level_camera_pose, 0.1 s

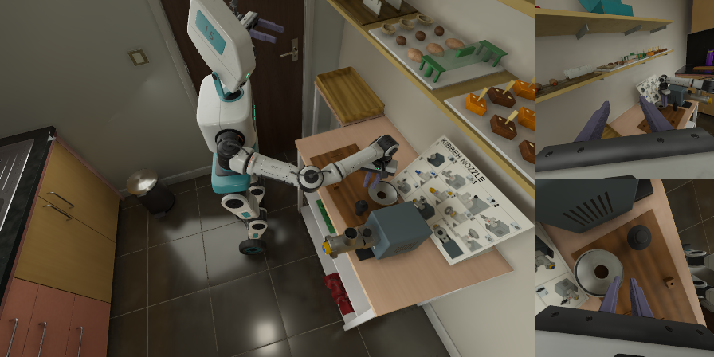R 355 978 615, -1 100 1, -95 -1 31, 23. L -15 552 1138, 89 17 -42, -43 6 -90, 69. Base. Camera 1075, -8 82 57, 100 10 0
R589744404499600501405499531023 L496638534589517458457506410069 B500500500

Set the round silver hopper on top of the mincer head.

R589745404500600500405500531023 L496638535
